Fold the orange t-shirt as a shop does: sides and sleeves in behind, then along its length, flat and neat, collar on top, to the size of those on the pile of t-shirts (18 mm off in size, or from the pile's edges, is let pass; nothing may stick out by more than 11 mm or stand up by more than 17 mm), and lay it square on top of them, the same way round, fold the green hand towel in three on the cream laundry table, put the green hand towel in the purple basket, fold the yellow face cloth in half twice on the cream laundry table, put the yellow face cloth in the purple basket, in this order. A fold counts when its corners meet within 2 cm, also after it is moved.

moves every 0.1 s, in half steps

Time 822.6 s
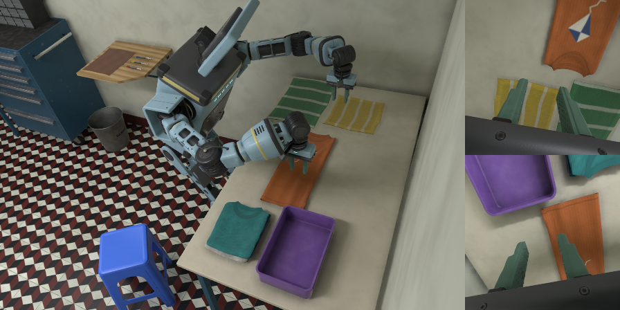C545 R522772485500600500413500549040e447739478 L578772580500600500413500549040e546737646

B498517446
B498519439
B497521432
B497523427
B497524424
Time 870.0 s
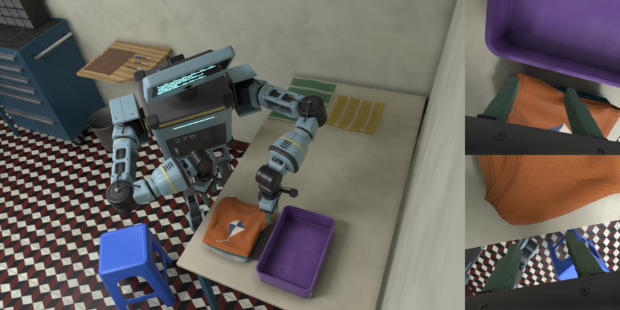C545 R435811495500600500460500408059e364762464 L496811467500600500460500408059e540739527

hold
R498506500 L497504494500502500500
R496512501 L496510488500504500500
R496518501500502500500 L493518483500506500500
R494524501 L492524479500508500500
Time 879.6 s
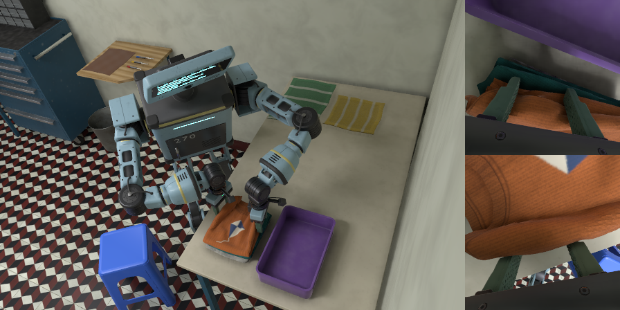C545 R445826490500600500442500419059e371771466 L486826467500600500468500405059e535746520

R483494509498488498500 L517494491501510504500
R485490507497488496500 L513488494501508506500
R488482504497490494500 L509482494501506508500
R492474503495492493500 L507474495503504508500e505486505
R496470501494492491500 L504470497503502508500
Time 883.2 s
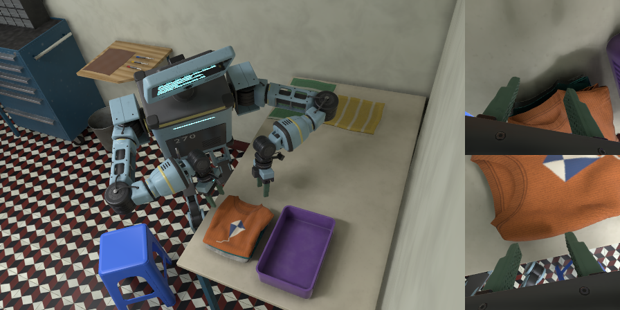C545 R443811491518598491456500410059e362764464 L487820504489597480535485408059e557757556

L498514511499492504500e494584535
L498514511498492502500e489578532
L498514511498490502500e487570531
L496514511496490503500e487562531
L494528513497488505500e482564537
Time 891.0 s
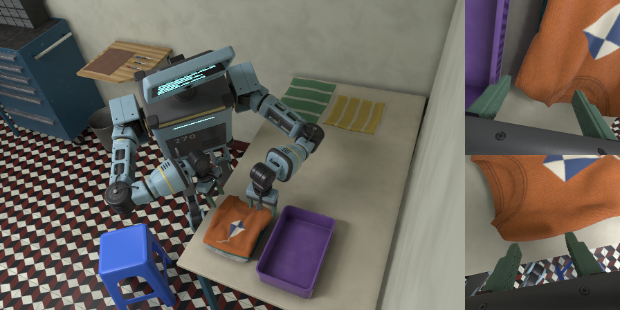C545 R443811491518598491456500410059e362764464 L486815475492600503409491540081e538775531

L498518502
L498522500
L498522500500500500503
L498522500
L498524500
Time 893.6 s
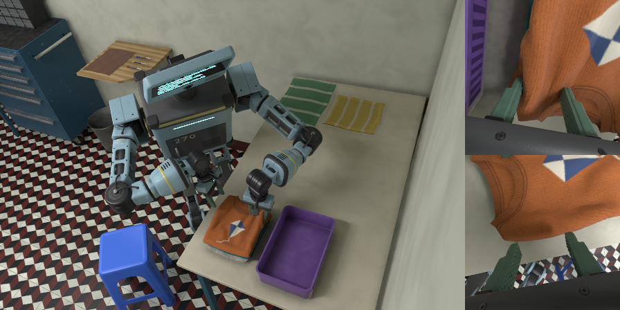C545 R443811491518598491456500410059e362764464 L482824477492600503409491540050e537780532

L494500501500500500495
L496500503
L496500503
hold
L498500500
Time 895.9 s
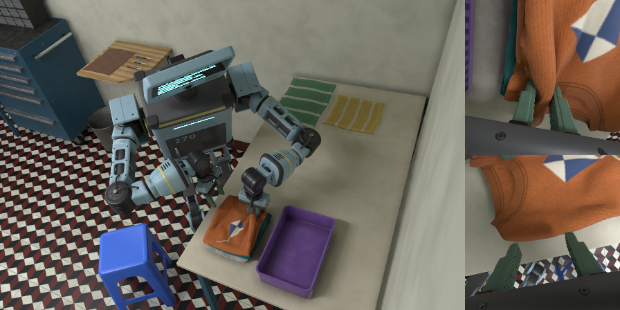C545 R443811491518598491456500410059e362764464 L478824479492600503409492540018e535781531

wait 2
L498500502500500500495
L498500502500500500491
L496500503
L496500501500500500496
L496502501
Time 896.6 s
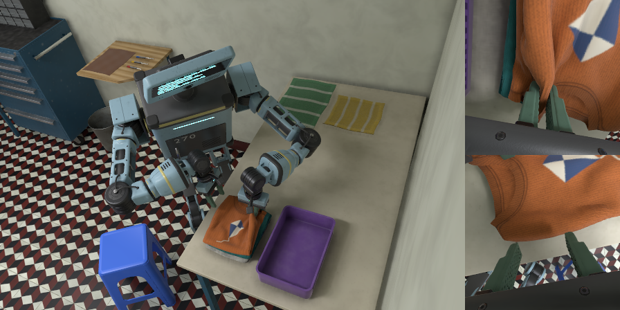C545 R443811491518598491456500410059e362764464 L477824479492600503409492540010e535781531

L496502503500500500495
L496500503500500500495
L496500503500500500495
L498500500500500500495
hold
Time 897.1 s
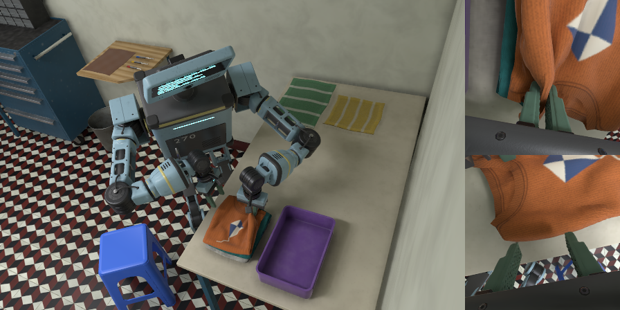C545 R443811491518598491456500410059e362764464 L476824479492600503409492540009e535781531

hold
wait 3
L500502500500500500507
L502502500
L504502499500500500510
L504500497
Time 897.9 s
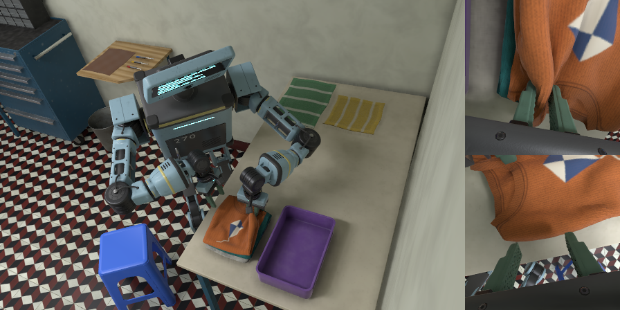C545 R442811491518598491456500410059e362764464 L477824479492600503409492540019e535781531

L504500497500500500497
L506500497
hold
hold
hold
hold
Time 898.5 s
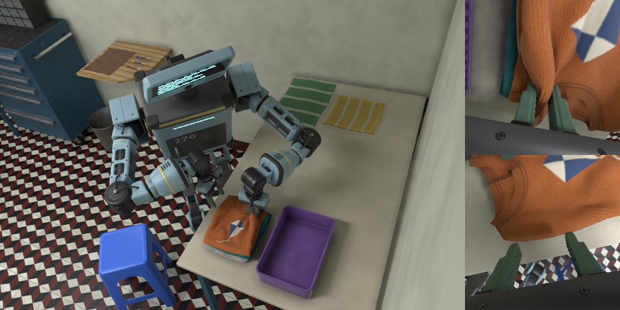C545 R443811491518598491456500410059e362764464 L478824479492600503409491540016e535781531

L502502500500500500503
hold
L500500500500500500497
hold
L500500500
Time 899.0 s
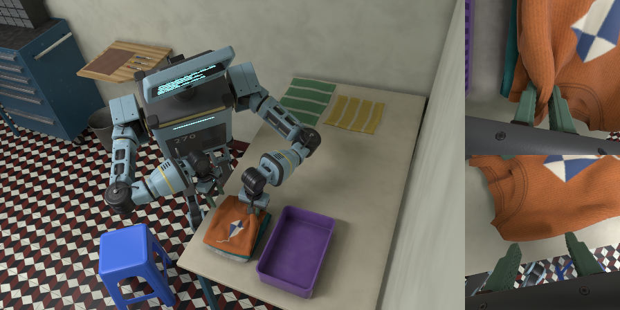C545 R443811491518598491456500410059e362764464 L478824479492600503409491540017e535781531

L500500500500500500507
L502500500
L504502497500500500507
L506502497
L506500497500500500505
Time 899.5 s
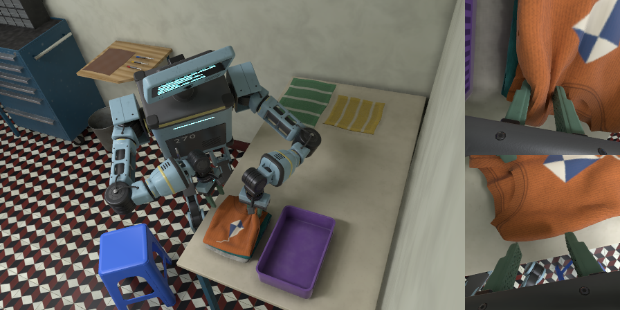C545 R443811491518598491456500410059e362764464 L478824478492600503409491540029e535781531

L506500497
L506500497500500500506
L506500497
L508500497500500500505
hold
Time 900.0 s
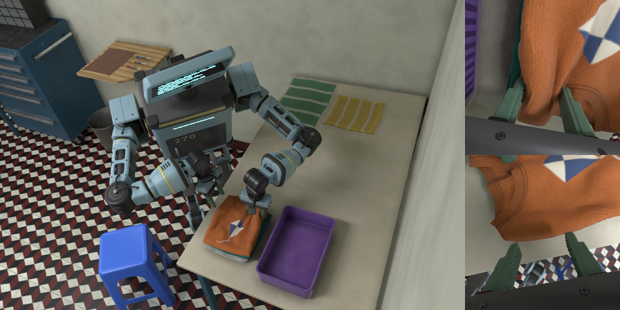C545 R443811491518598491456500410059e362764464 L480824478492600503409491540045e536781531

L506500499
hold
L502500498
hold
L500500500
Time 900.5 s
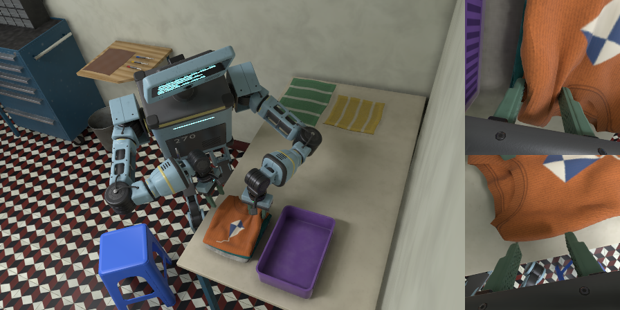C545 R443811491518598491456500410059e362764464 L481824477492600503409491540045e536781532

hold
L500500500500500500503
L502496500
L502490500500500500506
L504480499
L504474499
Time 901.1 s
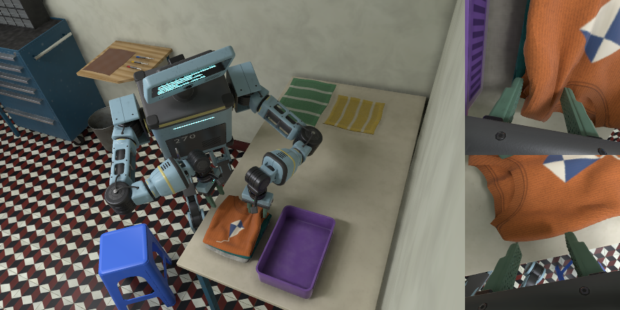C545 R443811491518598491456500410059e362764464 L481821477492600503409491540051e537780531

L504470497
L502466498500500500503
L502466500e507472491
L500470500e511462492
L502476500e507470493
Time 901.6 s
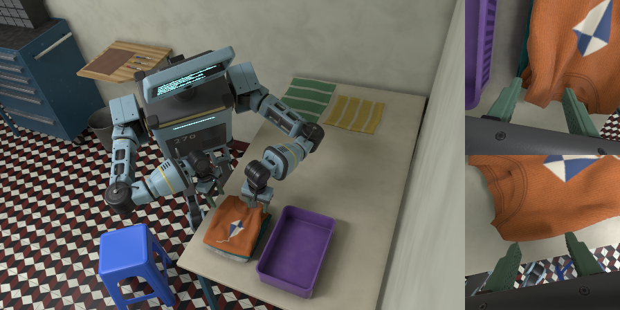C545 R443811491518598491456500410059e362764464 L482812477492600503409491540054e538773530

L500482500
L500492500
L500496500
hold
hold
R497500494 L501498494500494500500
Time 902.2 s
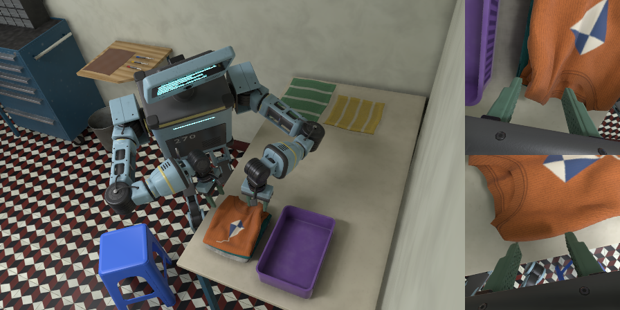C545 R442811491518598491456500410059e362764464 L482811477492600503409491539054e539771529

R496498488500500500497 L500496488502488498500
R495496483500500502500 L497494480502482498500
R494496479503500504497 L495492472500476498497
R492496473503502504500 L497492468499470496500e487482482
R491498471503502504497 L496492466499468496500e489472480
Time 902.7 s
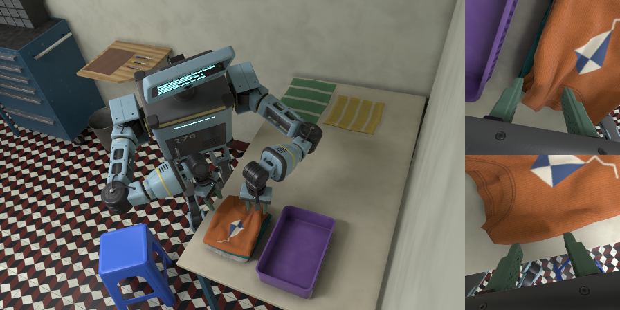C545 R441810485516598492455500411052e359762463 L481809470494600502402494518051e536769525

R491498469503502504500 L495494466499468496500e486478478
R491498471503502506500 L495496468499468496497
R491498471501500506500 L493496467499466496500
R491498471501500504495 L493498467499466496500
R491500469503502504500 L491498467499468496500
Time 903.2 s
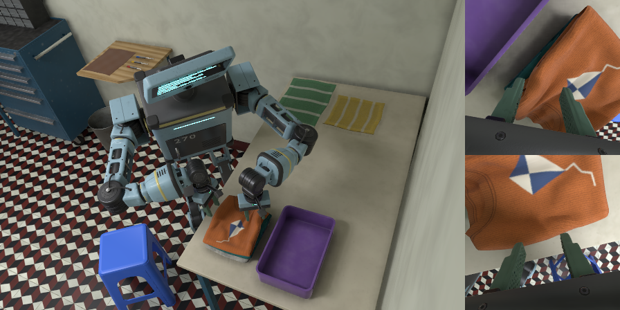C545 R438810477511599494454500411047e357761463 L480808461497600500401497487048e530766519

R491500469503502504500 L489498467499468496497
R493500471503500506500 L489500469501468496500
R493498471503500506497 L487500472501466496500
R493500471503500504500 L485502472501466496500
R491502471504498501500 L483502470501468496500
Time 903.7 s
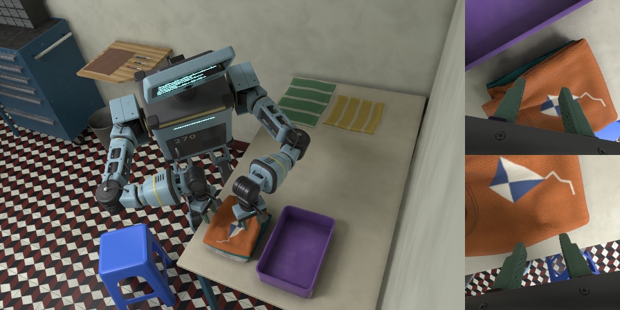C545 R436810468507600497454501411044e355760463 L476808453501600501410501457045e522765513

R491504471504498501500 L483504470502468498500
R493506471504498501500 L485506470502468498497
R495508470504496501500 L485510470502466498500
R493508471504496501497 L483512470502466498500
R493510471504498501500 L481514473504468497500
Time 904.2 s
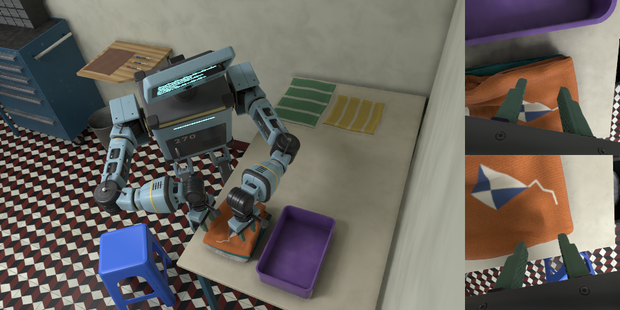C545 R434812460506600502457504410041e354760463 L472810444502600504428504431042e512764508

R495512470504498501500 L481516473503468495500
R495512470506496501500 L479518471501468496500
R493512473506496501500 L479520471502468498500
R494512475504496501500 L482518475502470498500
R496512476502498502500 L482516479502474498500
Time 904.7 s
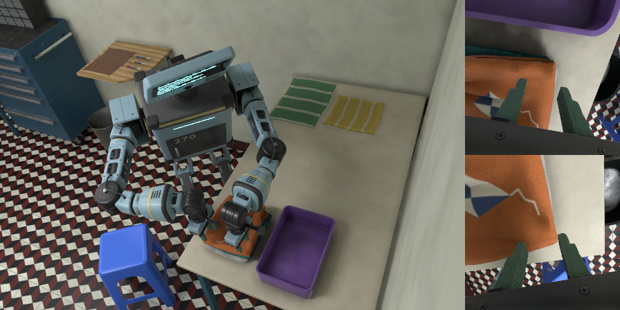C545 R433816452504600507459508409041e354761463 L467815437503600507451508413042e499764503

R497510480502498502500 L485514482502480498500
R498508486 L490510487502484498500
hold
L500502498
R500500500
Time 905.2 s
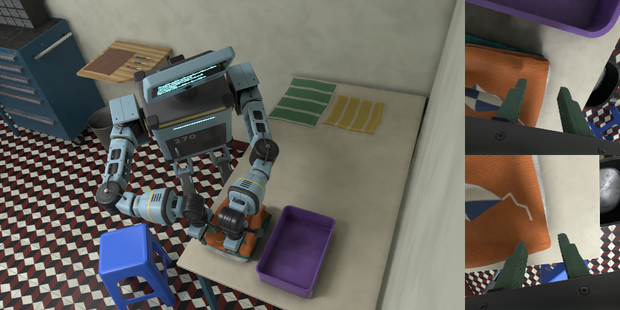C545 R433817450504600508460508409041e355762463 L465817435504600508460509409042e492763501

L500500500
L498500500
R500504500 L500504500
R500510500 L500510500
R500516500 L500516500
R500518500 L500520500
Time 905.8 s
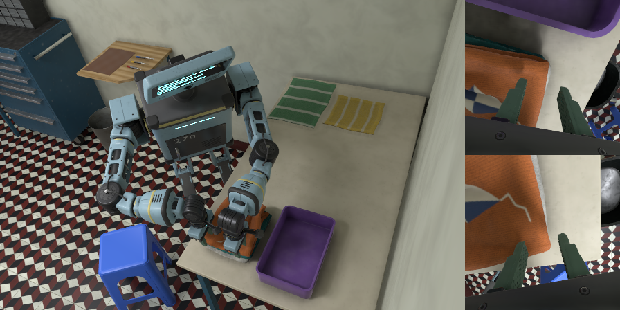C545 R433819450504600508460508409041e355763463 L465819435504600508460509409042e492764501

R500522500 L500524500
R500524500 L500524500
R500524500 L500522500
R500522500 L500520498
R500518500 L500518500
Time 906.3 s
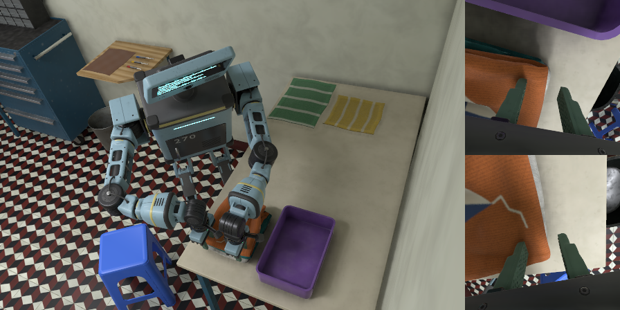C545 R433825450504600508460508409041e355766464 L465825435504600508460509409042e491766502

R500512500 L500512500
L500506500
hold
hold
hold
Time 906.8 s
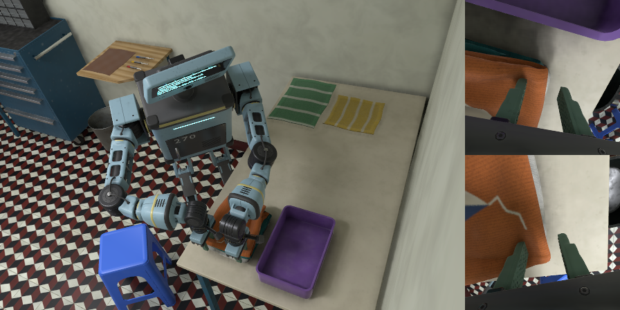C545 R433827450504600507460508409041e355767464 L465827435504600508460509409042e490767502

R500500500500500500494 L500500500500500500493
hold
hold
L500500500
R502500500500500500495 L500500500498500500496
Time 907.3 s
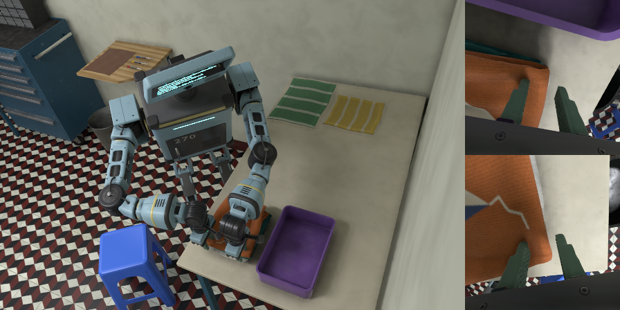C545 R433827450504600507460508409030e355767464 L465827435504600508460509409031e490767502

hold
R500500502
R500500502500500500496 L500502500500500500495
L500502502
R500502500500500500495 L500500502500500500495
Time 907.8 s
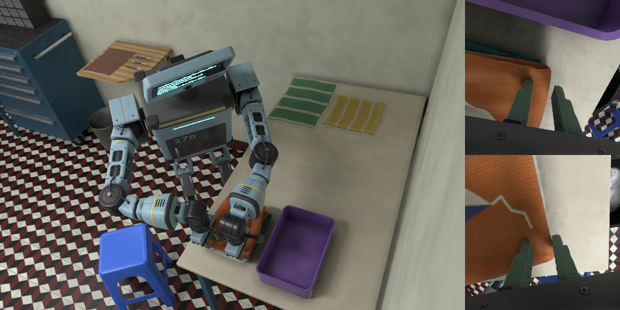C545 R433827450504600508460508409022e355767464 L465827435504600508460509409021e491768502

hold
R500500502 L502500500
R500500502500500500495 L502500500500500502495
L500502502
L500502502
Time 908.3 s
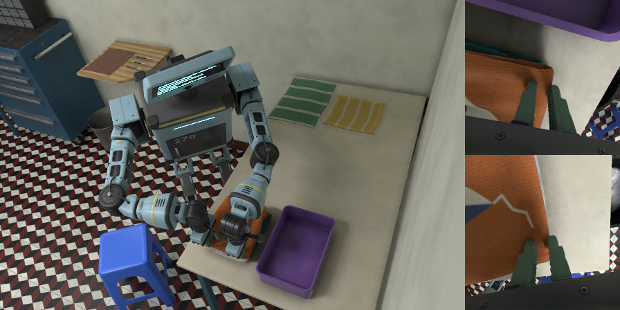C545 R433827451504600507460508409017e355767464 L465827436503600508460508409016e492768502

hold
hold
R500500500500500500495 L500500500500500500495
hold
R502502502
hold
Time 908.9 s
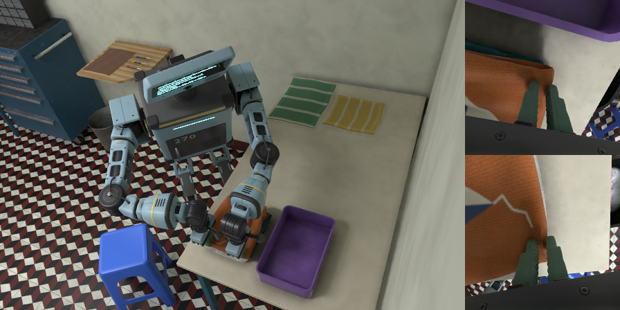C545 R433827451504600507460508409012e355767464 L465827436503600508460508409011e493768502

hold
hold
R500500500502500500496 L500500500500500500497
L500500500500500500504
R500502500500500500496
hold
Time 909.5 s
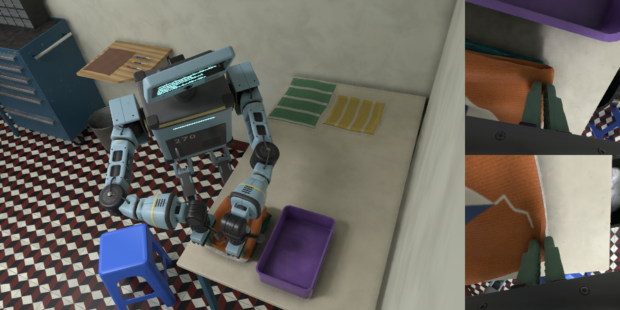C545 R433826451504600508460509409007e355767464 L466827436503600508460508409005e493768502

hold
L500502500500500500495
hold
hold
hold
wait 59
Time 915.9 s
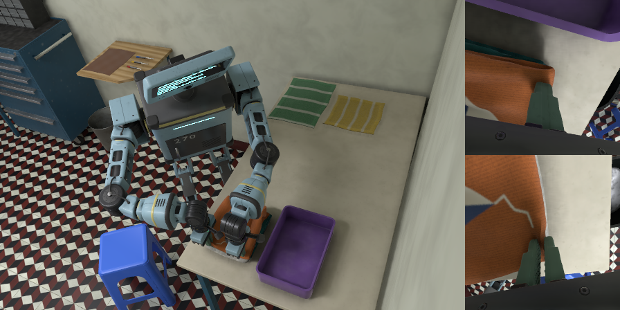C545 R433826451504600508460509409007e355767464 L465827436503600508460508409000e493768502

L500486498500500500510
L500474498500500500521
R500502502 L499476496
L500488498500500500514
L498494498
